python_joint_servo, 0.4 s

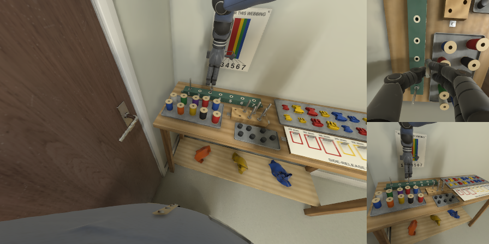R joints 124 10 -121 92 -64 32 -9, 800 46 146, 0 1 -100, -100 3 0, 4, tips 0 -11 177, 15 10 176, -15 22 178. Torso joints 589. Base. Camera 132 19 541, 63 18 -76, 28 -96 0
arm.servo_j([2.158, 0.178, -2.115, 1.599, -1.113, 0.557, -0.148])
arm.gripper.move(0.004)
arm.move_thumb(0.000, -0.011, 0.177)
arm.move_index(0.015, 0.010, 0.176)
arm.move_middle(-0.015, 0.022, 0.178)
torso.move(0.589)
base.move(0.000, 0.000, 0.000)

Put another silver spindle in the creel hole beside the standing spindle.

arm.servo_j([2.109, 0.047, -2.124, 1.422, -1.103, 0.583, -0.170])
arm.gripper.move(0.000)
arm.move_thumb(0.000, 0.008, 0.167)
arm.move_index(0.015, -0.016, 0.161)
